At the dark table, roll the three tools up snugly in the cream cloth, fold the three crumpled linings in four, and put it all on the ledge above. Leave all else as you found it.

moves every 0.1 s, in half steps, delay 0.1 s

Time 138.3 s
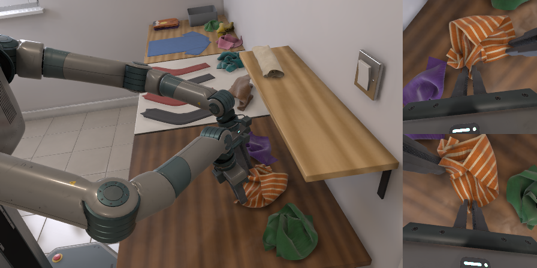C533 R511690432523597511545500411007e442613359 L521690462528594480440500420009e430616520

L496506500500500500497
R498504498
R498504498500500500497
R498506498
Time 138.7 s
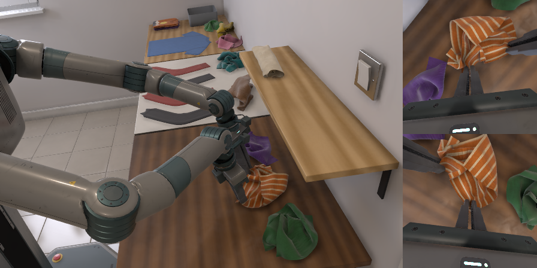C533 R512690432523597512545500411002e442613359 L521690462528594480440501420005e430616520

hold
L496506500500500502490
hold
hold
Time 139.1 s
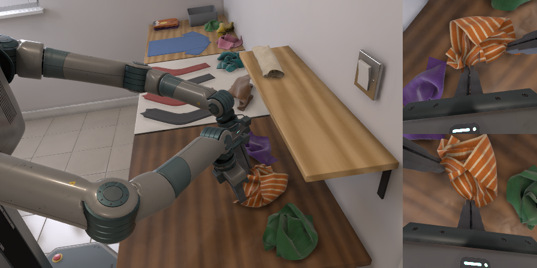C533 R512690432523597512545500411002e442613359 L521690462528594479440500420004e430616520

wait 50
R494500497500498500500 L488502505
R488494497500494500500 L479496510502502502500
R482484494500490498500 L464486519502504502500
R474470494502486498500 L452474524500506502500
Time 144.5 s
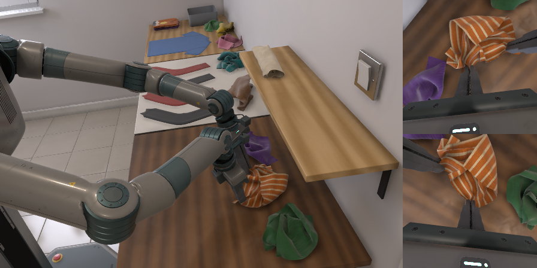C533 R511690432523597512546500411002e442613358 L520690462528594479440500420004e429616522

R468456493502482496500 L437460529500508502500
R461448492502478496500 L427452532500510502500
R456442494502478496500 L425442529500510502500
R454438494502476498500 L423438527500508502500
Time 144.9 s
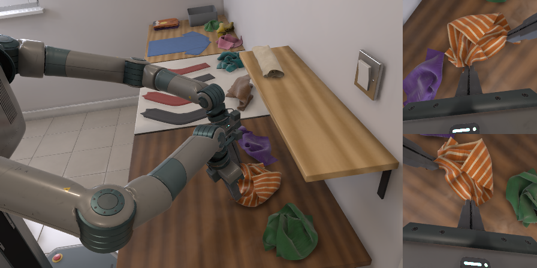C533 R507685431524596515554500416002e441611351 L511685467526594479437500423002e426615533

R452434498500478500500 L426434523502506504500
R450432502500478502500 L426432521502506504500
R446432503498478502500 L428430520504506504500
R443428505500478502500 L428428518504506504500
